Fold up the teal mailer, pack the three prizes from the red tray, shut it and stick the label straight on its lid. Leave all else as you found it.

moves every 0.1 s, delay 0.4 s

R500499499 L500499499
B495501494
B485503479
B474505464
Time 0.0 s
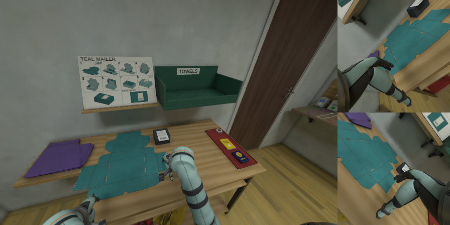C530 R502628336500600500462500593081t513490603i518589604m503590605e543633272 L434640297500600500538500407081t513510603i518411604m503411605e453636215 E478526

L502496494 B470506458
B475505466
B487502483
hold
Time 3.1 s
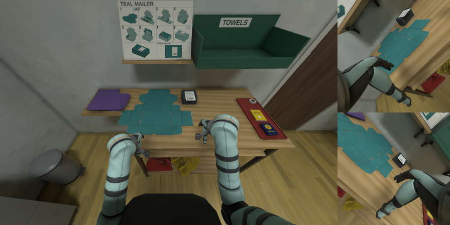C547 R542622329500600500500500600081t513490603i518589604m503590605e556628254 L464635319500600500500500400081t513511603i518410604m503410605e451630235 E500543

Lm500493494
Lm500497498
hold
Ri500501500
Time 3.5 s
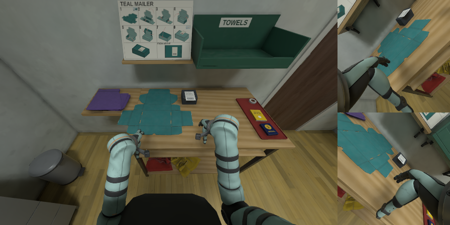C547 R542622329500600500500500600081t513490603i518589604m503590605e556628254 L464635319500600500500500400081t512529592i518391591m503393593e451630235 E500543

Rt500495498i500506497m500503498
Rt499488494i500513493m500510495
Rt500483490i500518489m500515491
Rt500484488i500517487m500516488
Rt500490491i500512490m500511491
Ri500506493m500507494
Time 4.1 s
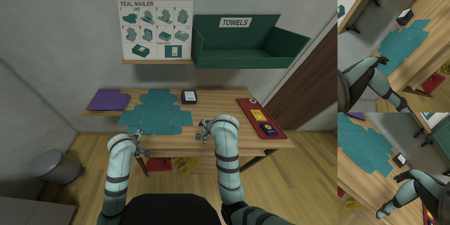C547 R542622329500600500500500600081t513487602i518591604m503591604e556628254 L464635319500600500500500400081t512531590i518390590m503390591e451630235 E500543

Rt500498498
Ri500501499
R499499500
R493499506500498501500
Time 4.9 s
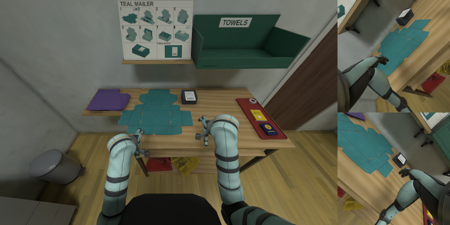C547 R541622330500600500500500600081t513469589i518610590m503611591e556627255 L464635319500600500500500400081t512531589i518390590m503390591e451630235 E500543

R464503548496492512500e525470550
R476500551495497513500e525462551
R491494554495504513500e524457547
R505487555496509513500e521454541
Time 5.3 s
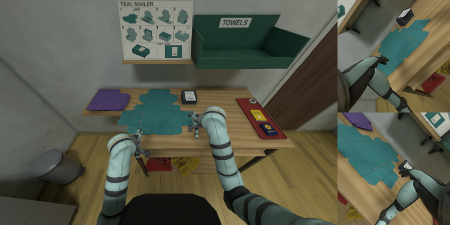C547 R527624344490599497486501599081t513469589i518610590m503611591e563621271 L464635319500600500500500400081t512531589i518390590m503390591e451630235 E500543

R515482551498512513500e518457533
R520478544499512511500e514463524
R519480533501510508500e509472516
R512486518501507505500e506484508
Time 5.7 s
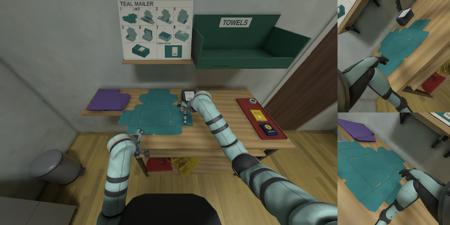C547 R518624366473596489485507599081t513469589i518610590m503611591e573602292 L464635319500600500500500400081t512531589i518390590m503390591e451630235 E500543

R504493506
hold
hold
R500498499
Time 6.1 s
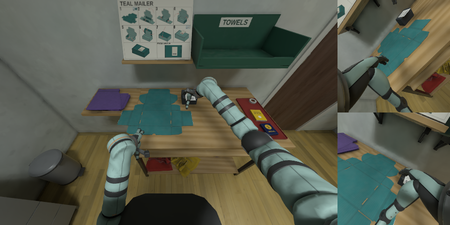C547 R525616384459591493499508600081t513469589i518610590m503611591e577590299 L464635319500600500500500400081t512531589i518390590m503390591e451630235 E500543

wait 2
R500497498
hold
R500497498
hold
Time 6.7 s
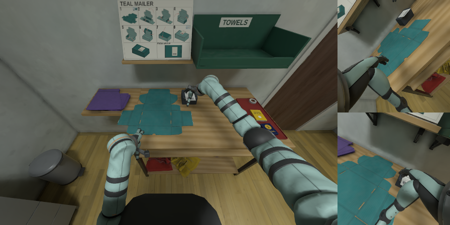C547 R526616385458590493501508600081t513469589i518610590m503611591e577590299 L464635319500600500500500400081t512531589i518390590m503390591e451630235 E500543

hold
hold
L500500500
L503503506500503500500
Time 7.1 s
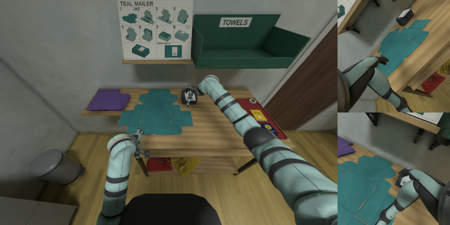C547 R526615384458590494501507600081t513469589i518610590m503611591e578590299 L464635319500600500500500400081t512531589i518390590m503390591e451630235 E500543

L506509515499507500500e487501518
L508515526497510499500e477500530
L505519536496512498500e469496541
L497520545494512497500e463490549
L486516553493509496500e459482557
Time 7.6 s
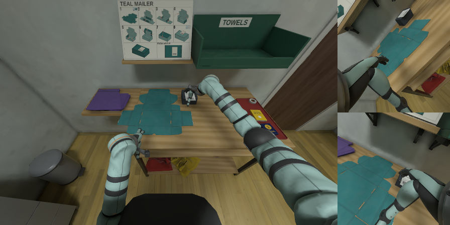C547 R526615384458590494501507600081t513469589i518610590m503611591e578590299 L465636321500600499496499400081t512531589i518390590m503390591e448630238 E500543

L473506560494504493500e457473561
L460492564495499490500e457463561
L451475565496494488500e460455557
L446458563499489486500e464450550
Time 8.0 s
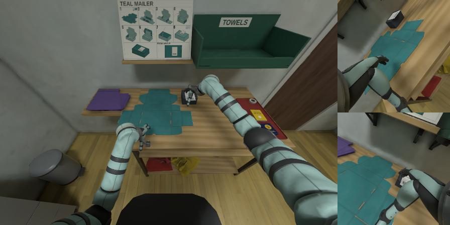C547 R526615384458590494501507600081t513469589i518610590m503611591e578590299 L466645338501600490479491403081t512531589i518390590m503390591e434626259 E500543

L446448556502486484500e469449541
R500498498 L450445545503486485500e476453530
L459449533504488487500e482461522
L472461521504491490500e489473513
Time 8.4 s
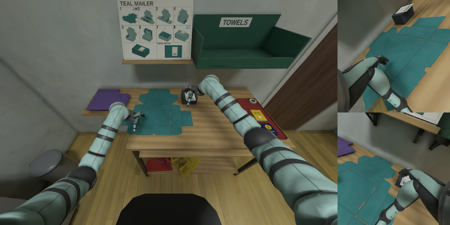C547 R526615384458590494501507600081t513469589i518610590m503611591e578590299 L449640365517597482481485403081t512531589i518390590m503390591e417607283 E500543

L485478510503495495500e495486507
L496491503
hold
hold
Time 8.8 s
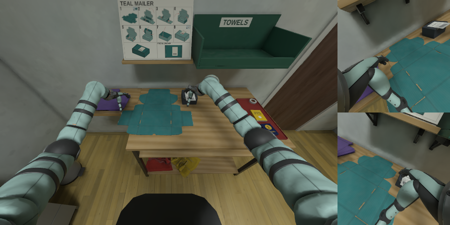C547 R526615384458590494501507600081t513469589i518610590m503611591e578590299 L431619384540591490497491400081t512531589i518390589m503390591e409591293 E500543

hold
hold
hold
L501497497
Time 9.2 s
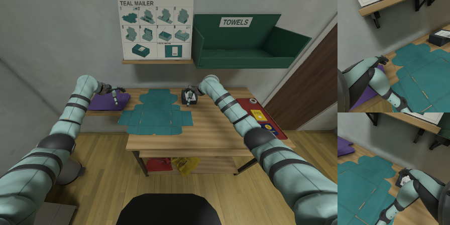C547 R526615384458590493501508600081t513469589i518610590m503611591e578590299 L428615386542590493499493400081t512531589i518390589m503390591e408590294 E500543

hold
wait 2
R500501499 L500500498
R500508499e499510502 L500507498e498507502
R501516499e500520503 L501516499e496517503
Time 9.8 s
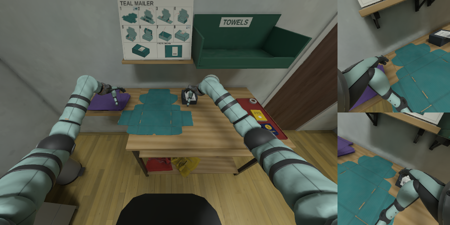C547 R526615384458590493501507600081t513469589i518610590m503611591e578590299 L429615386542590493499493400081t512531589i518390589m503390591e408590293 E500543

R501523499e501527503 L501523500e496524503
R501526500e501527503 L500525500500500500500e496524502
R501523499e501525503 L501522499e495523502
R500517498500500500500e502523504 L501517498e495521503
R500516498e502522505 L500516498e494520503
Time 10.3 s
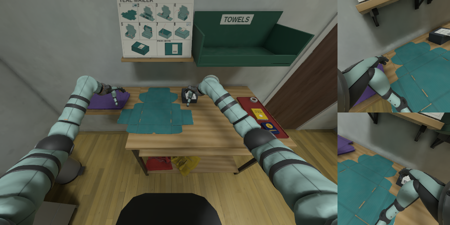C548 R526616382458590493501508600081t513469589i518610590m503611591e579593297 L429616384542591493499493400081t512531589i518390589m503390591e406592292 E500543

R500516498e502523505 L500517498e494520503
R500515499e503523505 L501515499e493520504
R501514499e504522506 L501514499e492519504
R501510499e505521507 L500510499e490517504
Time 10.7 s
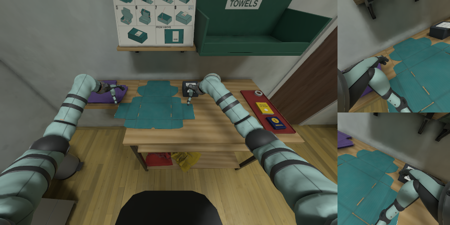C550 R526617377458590493501508600081t513469589i518610590m503611591e580594293 L428617379542591493499492400081t512531589i518390589m503390591e403592287 E500543

R500502499501500500500e504512506 L501501498e491508503
R500497498 Le495500502
L500495498
hold
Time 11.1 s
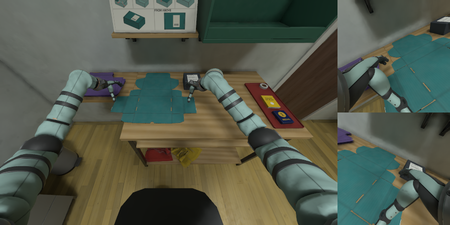C552 R526614372458590493501508600081t513469589i518610590m503611591e582593290 L429614373542591493499492400081t512531589i518390589m503390591e399590282 E500543

hold
R500513515t500501500i500498501m500499501 L500513515t500500501i500501501m500501501
R499525530t500506505i500492506m500493506 L499524530501500499500t500494506i500507506m500506506
R499530532t500511508i500488509m500488509 L499529533t500489508i500512509m500512509
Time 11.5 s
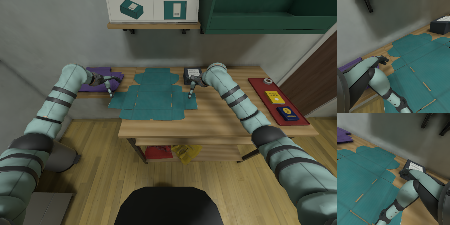C553 R526610370458591494501507600081t513469589i518610590m503611591e583591289 L428610371542591493499493400081t512531589i518390589m503390591e397587280 E500543

R499529526500501500500t500511508i500488509m500488509 L500528527t500489507i500513509m500512509
R500526515i500488508m500488508 L500526515501500501500t500493505i500513509m500513508
R501523506t500504503i500494503m500495503 L501524506t500496502i500505503m500506503
R500520501t500503502i500494503m500494503 L502520500t500497502i500506503m500506503
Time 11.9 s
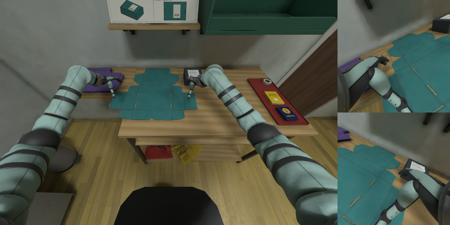C553 R525618378458590493500508600081t513472592i518606593m503607594e576589293 L428618380543590493499493400081t512528593i518393593m503393594e406585288 E500543

R500515498t500505503 L502515497t500496503
R496508493t500505503i500499501m500499501 L504508494t500496503i500501501m500499500
R495505490500500500500t500504501i500494502m500495502 L508504489t500496500i500507502m500504501
R502504492499499500500t500520504i500485504m500487503 L513503486499499500500t500499501i500501501m499504502
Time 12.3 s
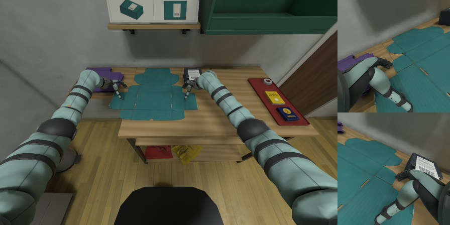C553 R525629384458590493501508600081t513482599i518593602m503595603e570589294 L428629387543590493498493400081t512518599i518406602m503406603e413583293 E500543

R510503494498497500500t500499500i500501500m499494502 L516502485498498500500t500498501
R516502493498497500500t500497500m497494502 L519502482498498500500m499507503
R517502490498497500500m497494502 L519502479498498500500m500510503
R513502484i500502499m497494502 L515502477m501512503
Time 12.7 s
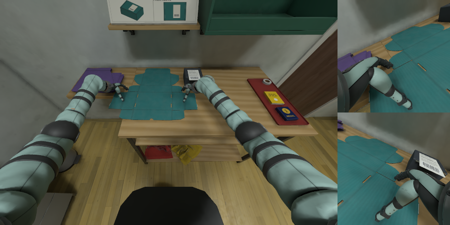C553 R524632383458591496501505600081t513488602i518588604m505597603e571592293 L430632385542590495499495400081t512513602i518412604m504404603e411589290 E500543

R508502479m496492503 L510502475m501513503
R504502473 L506502471m501513503
R502503469m496490503 L503502468
R502503466m497488503 L503503466m500511503
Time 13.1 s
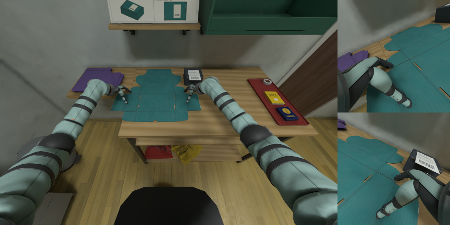C553 R530632380458591494497505600081t513488603i518591604m506595603e578594290 L437632378542591498504496400081t512512603i518409604m503403603e406596281 E500543

R502503465m498487502 L503503466m499510502
R502503466497499501500m498487502 L503503466
R502504466m499487502 L504503466
R503504467 L505503467m498509502
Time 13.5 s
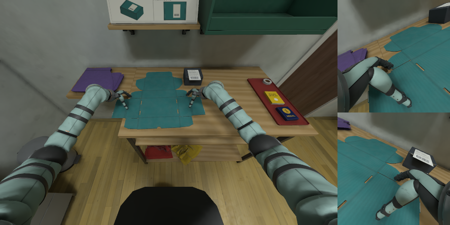C553 R532632369458591495497505600081t513488603i518590603m503596604e586601281 L438632366542591498504496400081t512512603i518410604m505408604e399601271 E500543

R505504467m499489502 L507503468497501499500
R509504467497500500500 L511503471
R512503468497501500500 L514503473497502499500m498508502
R514503471496501500500 L516504476497503500500
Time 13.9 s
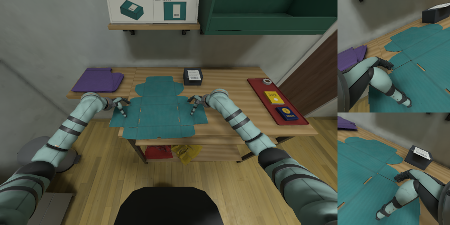C553 R533632355458590495497504600081t513488603i518590603m503592604e593605271 L439632352542591498504496400081t512512603i518410604m504409605e393604260 E500543

R515504473496501500500m498491502 L516504477
R514504475497501500500m498492502 L515504479496502499500
R512504477497501500500 L514505481
R511505480497501500500m497493502 L514505483497502499500
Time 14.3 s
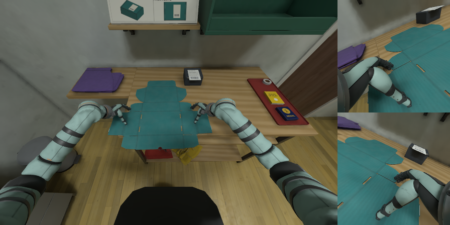C553 R537631342458591496498504600081t513488603i518590603m504589604e600607261 L444631341542591498502496400081t512512603i518410604m503409605e391605253 E500543

R510505484497501500500 L512505486m499511502
R510504493 L505505495m500512502
R509504502 L498504503496502500500
R507504504m495493502 L498504504m499512502
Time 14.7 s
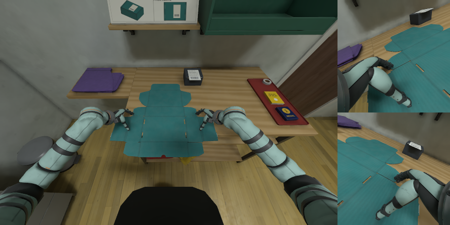C553 R542632333458590496500504600081t513488603i518590603m505590605e606607253 L449632333542591497501496400081t512512603i518410604m503407604e391607250 E500543

hold
Rm494498501 Lm497507502
R501505500497501500500m494500501 Lm497506502
R501503500m493501500 L500502499t500497501i500504501m498509501
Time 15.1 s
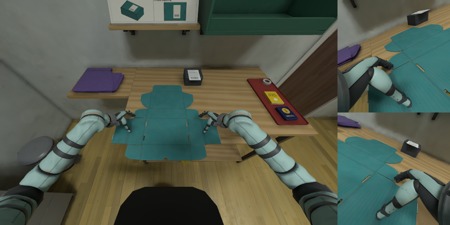C553 R546632331457590496500504600081t513488603i518590603m506587605e608606251 L450632333542591496499496400081t512512603i518410604m505411605e391607251 E500543

R499493499497499499500m493502500 L500492500497500499500t500492502i500509502m498511501
R496483499498497498500m493503500 L498481503496500497500t500488501i500512501m498513500e496492509
R484480495501493496500m499504499 L495477508494500491500t500490501i500509500m500512500
R471484488504487493500m503504499 L493482512492500486500t500489500m500512500
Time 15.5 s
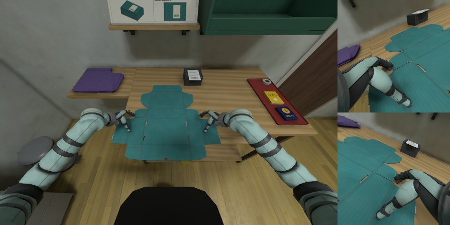C553 R546631332457590496501505600081t513488603i518590603m505585606e608606252 L450632333542590496499496400081t512512603i518410604m505412605e391607251 E500543

R462491485505482491500m504503499 L491488517491501482500t500488500i500507499m500512500
R457498485505480491500m503501499 L489493521490501479500t500489500i500509500m500512500
R455501485506479490500 L489496523489500477500t500489500i500510500m500512500
R456501485506479490500m501500500 L490496522489500478500t500490500i500511500m500512500
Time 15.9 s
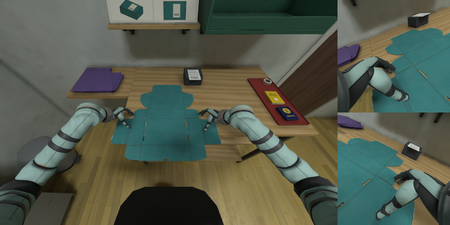C553 R541626329462592493492504600081t513488603i518590603m499589605e607603256 L448625334551586489498489401061t513500605i517424606m503427605e389602254 E500543

R456500484506479490500 L491496521490501478500t500490500i500513500m500511500
R456500483506478490500 L491496521490501478500t500490500i500514500m500506500
R456500483506478490500 L491497521489500478500t500489500m500504500
R459500485506480491500 L492497519490500480500t500490500i500508500
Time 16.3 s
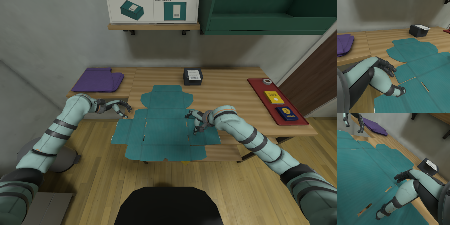C553 R523625323479598493463499593081t513488603i518590603m503591604e599605267 L445622344574562476491475404036t512486605i517434606m503442606e392601262 E500543

R475500491503488495500 L496497511494500488500t501491497i500508497m500504498
Lt500498499i500502499m500501499
L501498498500499500500t500499500
Lm500499501
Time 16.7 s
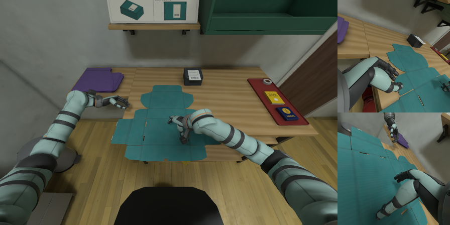C553 R504626316497600498435499576081t513488603i518590603m503591604e586604277 L441619353590530467479464409012t512474605i517449606m503451606e399598274 E500543

R501499499 L501499499
hold
R500500500
hold
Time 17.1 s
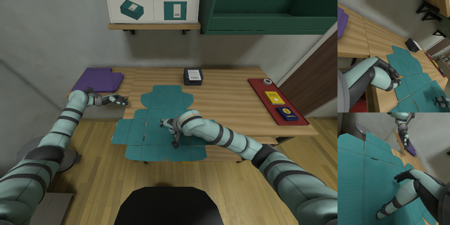C553 R500626315500600500430500571081t513488603i518590603m503591605e584604278 L440619355592522467476463410005t513470604i517452605m503453605e400598275 E500543

R501499499
hold
hold
R501499500
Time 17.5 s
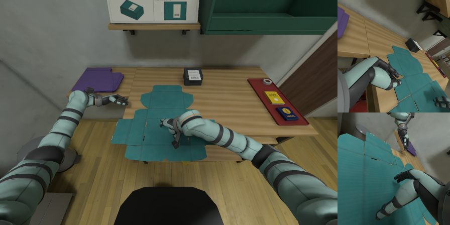C553 R500627315500600499430500571081t513488603i518590603m503591605e584604278 L441619355592522467477463410005t513469604i517452605m503452605e400598275 E500543

R502499502 L502498502 B498501500
R504499505 L504498506 B494502501
R505498507 L505498507 B491502502
R505497507 L506497508501501500500 B490503503
R505498509501501500500 L507497510 B489504503
R505499509 L506499510 B490503502
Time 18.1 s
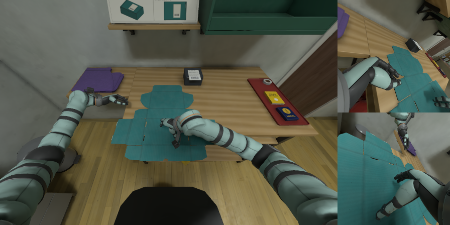C553 R500627316500600499430500571081t513488603i518590603m503591605e584604277 L441619356592522467477463410004t513469604i517452605m503452605e401597275 E500543

R504499507 L505499507 B492502502
L504499503 B495501501
R502499501
hold
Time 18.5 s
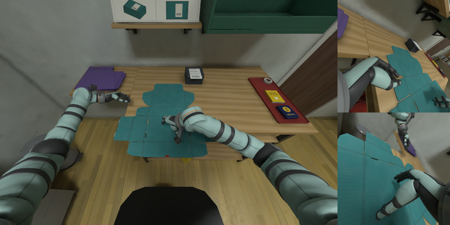C553 R502627321500600500431500572081t513488603i518590603m503591605e586603279 L443619361591522466475463410004t513469604i517452605m503452605e406594282 E500543

L501499500
hold
hold
hold
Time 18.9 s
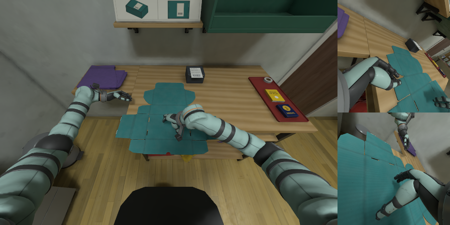C553 R503627322500600500431500572081t513488603i518590603m503591605e586602279 L444619363591522466476463410004t513469604i517452605m503452605e407594284 E500543

R499507498 L498496498
R497515498 L496495498
R497515498 L498496498499500501500
R498511499501500500500
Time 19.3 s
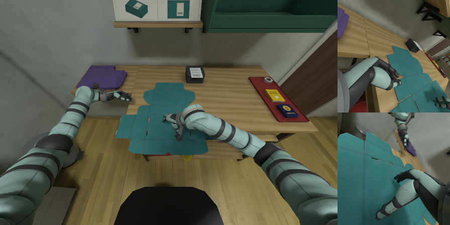C553 R503627322500600500431500572081t513488603i518590603m503591605e586602279 L444619363591522466476463410004t513469604i517452605m503452605e407594283 E500543

R500505498508500500500 L501498498500500500500
R501503496515500500500
R501503495518500500500m500501500
R501503495519500500500
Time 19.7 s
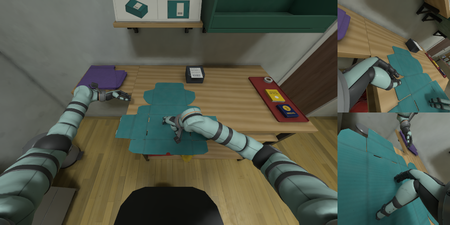C553 R502632322500600500431500572081t513488603i518590603m503591604e585605277 L443618362591523466476462411004t513469604i517452605m503452605e406593283 E500543

R501503496519500500500
R501503497519500500500
R501503497518500500500
R501503497519500500500t501501500
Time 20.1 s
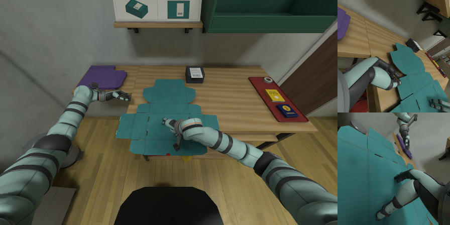C553 R502633321500597523431483570081t512488603i518591603m503591604e587610270 L443618362591522466476463410004t513469604i517452605m503452605e406593283 E500543

R501504497519500499500e505506484
R501504498518500500500e504504487
R501503499511500500500m501499501e503503492
hold
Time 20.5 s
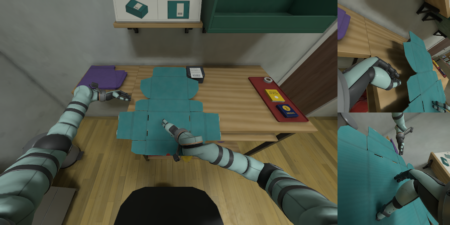C553 R502633321500587549431465563081t512487602i518591603m503592604e588615261 L443618363591522466476463410004t513469604i517452605m503452605e406593284 E500543

Rt501502500m501498501
Rt502502501
Rm501497501
hold
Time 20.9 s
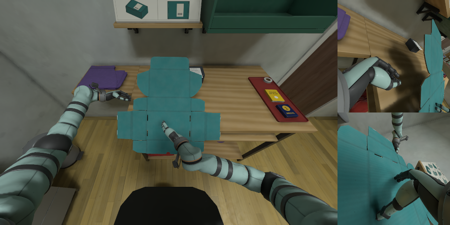C553 R502633320501575566431453555081t512487602i518591603m503593604e589616257 L443618363591523466476463410004t513469604i517452605m503452605e406593284 E500543

L500499500
Rm501497501
hold
Rm501496501 L501498500
Rt502503501
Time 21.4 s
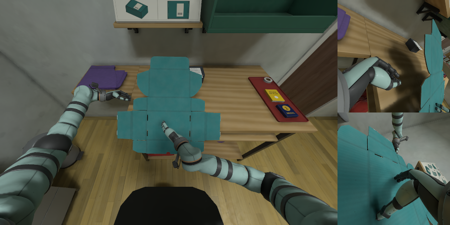C553 R502633320501576566431453555081t512487602i518591603m503592604e589616257 L443618363591522466476463410004t513469604i517452605m503452605e406593284 E500543

Rm502496501
Rt503503501 L510499499499502499500
L528498499497504498500
Rm501496500 L540498499496505498500
L543497499495505497500
L543497498495505497500
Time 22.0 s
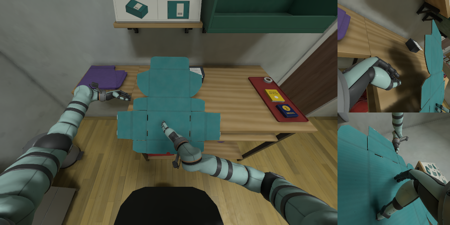C553 R502633320501576566431453555081t512487602i518591603m504592605e589616257 L445618363591522465475462411004t513469604i517452605m503452605e407593285 E500543

Rt503504501 L542495496496505498500
Rm500496501 L541493494496505498500
L541491493495504497500
R501501502496500500500 L533491493497504498500
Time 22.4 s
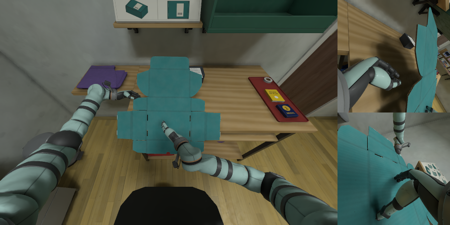C553 R502633320501576566431453555081t512487602i518591603m504592604e588616257 L462617362589515456466457416004t513469604i517452605m503452605e415594288 E500543

R501500504489501500500t503503501 L519491493502503498500
R500500505483501500500m500495502 L508494495505503498500
R500500505481501500500 L502500498506503498500
R501502505480501499500t499500500m500496502 L501503500506503497500
